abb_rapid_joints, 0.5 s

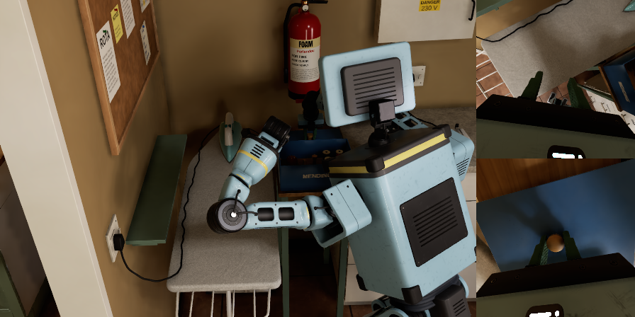R joints 123 17 -102 49 88 -80 66, 712 -224 935, 20 -14 -97, -56 -83 0, 29. L joints 157 76 -78 137 -71 111 -103, 333 337 1163, 41 11 -90, 26 -96 0, 50. Torso joints 400. Base. Camera -845 1128 2095, 73 -45 -52, -55 -83 -6
T_ROB_R: MoveAbsJ [122.7,17.4,-102.5,48.8,88.1,-79.7,66.4], vmax, fine, tool0;
T_ROB_R: g_MoveTo 29.4;
T_ROB_L: MoveAbsJ [156.8,75.8,-78.2,136.9,-70.6,110.7,-102.5], vmax, fine, tool0;
T_ROB_L: g_MoveTo 49.6;
Set_torso [400.4];
Set_base [0.0,0.0,0.0];

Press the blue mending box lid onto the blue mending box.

T_ROB_R: MoveAbsJ [131.5,18.0,-98.4,52.2,89.7,-90.1,67.5], vmax, fine, tool0;
T_ROB_R: g_MoveTo 0.0;
T_ROB_L: MoveAbsJ [156.8,75.8,-78.1,136.9,-70.5,110.7,-102.5], vmax, fine, tool0;
Set_base [0.0,0.1,0.0];
